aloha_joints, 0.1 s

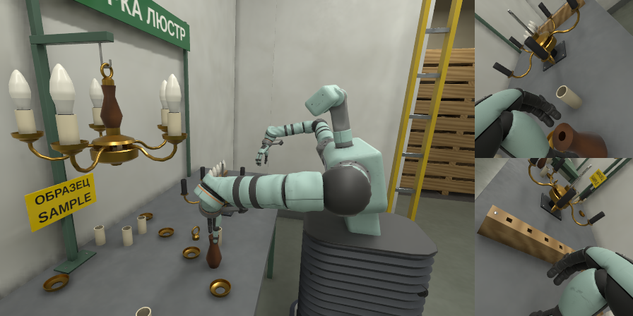R joints 76 110 -74 97 161 -70 -50, 462 -439 121, 0 0 -100, 50 87 0, 46, tips 13 10 105, 20 68 105, 5 68 106. L joints 67 106 -61 104 152 -63 -42, 472 376 107, -1 0 -100, -47 88 0, 46, tips 13 -10 104, 20 -68 106, 6 -69 105. Torso joints 155. Base. Camera 246 972 498, 25 -94 -24, -96 -26 2
[1.166, 1.842, -1.071, 1.820, 2.654, -1.096, -0.726, 0.56, 0.013, -0.010, 0.104, 0.020, -0.068, 0.106, 0.006, -0.069, 0.105, 1.328, 1.923, -1.287, 1.690, 2.814, -1.215, -0.876, 0.57, 0.013, 0.010, 0.105, 0.020, 0.068, 0.105, 0.005, 0.068, 0.106, 0.155, 0.000, 0.000, 0.000]

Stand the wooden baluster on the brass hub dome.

[1.132, 1.828, -1.085, 1.823, 2.633, -1.044, -0.766, 0.56, 0.013, -0.011, 0.104, 0.020, -0.069, 0.106, 0.006, -0.069, 0.105, 1.328, 1.924, -1.287, 1.691, 2.815, -1.215, -0.876, 0.57, 0.012, 0.009, 0.105, 0.020, 0.068, 0.105, 0.005, 0.069, 0.106, 0.155, 0.000, 0.000, 0.000]
